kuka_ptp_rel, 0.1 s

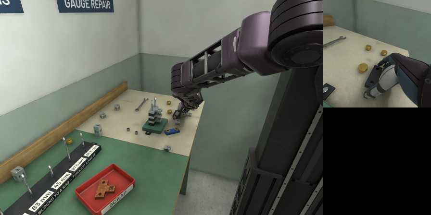R joints 135 134 76 54 -18 -33 -43, -414 -457 863, 1 -47 -88, -100 -1 0, 52, tips 12 -5 104, 13 83 106, 5 37 62, -8 34 55, -18 33 50. Torso joints 817. Base. Camera 413 -270 1344, -84 -28 -47, -32 95 2

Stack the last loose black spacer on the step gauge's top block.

GRIP(47.7)
SET_thumb({thumb_x 0.0, thumb_y 6.1, thumb_z 0.0})
SET_index({index_x 0.0, index_y -4.1, index_z 0.0})
